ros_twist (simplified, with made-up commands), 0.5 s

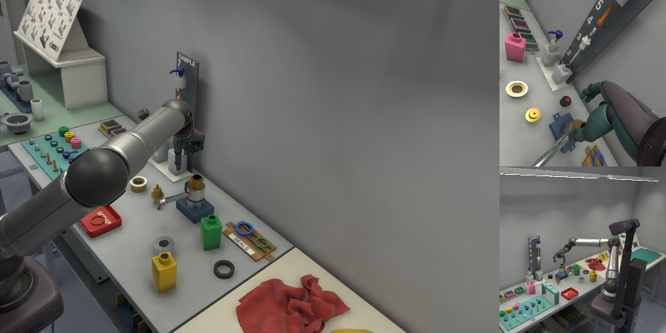R 606 -34 187, 1 0 -100, 93 36 1, 68, tips 15 5 125, 24 88 126, 6 88 126, -10 40 66, -21 39 60. Base. Camera -160 -702 857, 72 41 -55, 56 -82 13

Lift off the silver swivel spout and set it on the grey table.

twist: {linear: {x: 0.010, y: -0.056, z: -0.118}, angular: {x: 0.00, y: 0.00, z: -0.10}}
gripper: {position: 0.068}
thumb: {thumb_x: 0.000, thumb_y: 0.000, thumb_z: 0.000}
index: {index_x: 0.000, index_y: 0.000, index_z: 0.000}
middle: {middle_x: 0.000, middle_y: 0.000, middle_z: 0.000}
ring: {ring_x: 0.000, ring_y: 0.000, ring_z: 0.000}
little: {little_x: 0.000, little_y: 0.000, little_z: 0.000}
cmd_vel: {linear: {x: 0.000, y: 0.000}, angular: {z: 0.000}}
